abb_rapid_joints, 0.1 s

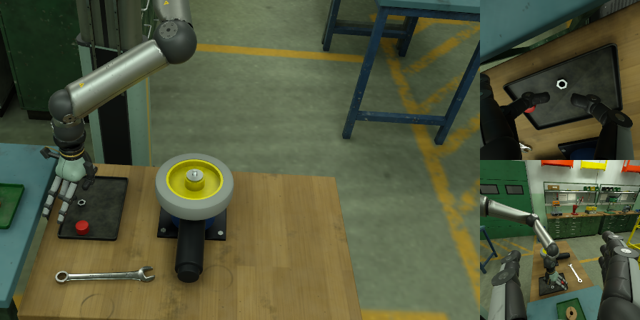R joints 48 48 -23 96 -65 42 139, 558 -125 552, 2 100 -7, 100 -1 8, 126, tips 0 -75 145, 23 74 147, 0 74 147, -23 74 147. L joints 67 28 -101 82 -65 -19 129, 511 151 47, 3 1 -100, -97 24 -3, 29, tips 0 25 129, 23 -103 129, 0 -22 130, -23 -102 129. Torso joints 893. Camera 1364 672 1108, -72 -9 -69, -21 97 9
T_ROB_R: MoveAbsJ [48.4,47.9,-23.5,95.9,-64.6,42.1,138.7], vmax, fine, tool0;
T_ROB_R: g_MoveTo 126.1;
T_ROB_R: Set_thumb [0.0,-75.3,145.1];
T_ROB_R: Set_index [23.0,73.6,146.7];
T_ROB_R: Set_middle [0.0,73.6,146.7];
T_ROB_R: Set_ring [-23.0,73.6,146.7];
T_ROB_L: MoveAbsJ [66.9,27.5,-100.6,81.9,-64.9,-19.4,128.5], vmax, fine, tool0;
T_ROB_L: g_MoveTo 29.4;
T_ROB_L: Set_thumb [0.0,24.8,128.9];
T_ROB_L: Set_index [23.0,-102.5,129.0];
T_ROB_L: Set_middle [0.0,-22.3,130.4];
T_ROB_L: Set_ring [-23.0,-102.3,129.2];
Set_torso [892.6];

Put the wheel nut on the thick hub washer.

T_ROB_R: MoveAbsJ [48.4,47.9,-23.5,95.8,-64.6,42.1,138.7], vmax, fine, tool0;
T_ROB_L: MoveAbsJ [66.5,27.5,-100.7,81.7,-64.2,-19.7,128.1], vmax, fine, tool0;
T_ROB_L: g_MoveTo 29.2;
T_ROB_L: Set_thumb [0.0,24.1,128.2];
T_ROB_L: Set_index [23.0,-102.7,129.8];
T_ROB_L: Set_middle [0.0,-22.6,130.6];
T_ROB_L: Set_ring [-23.0,-102.3,129.1];
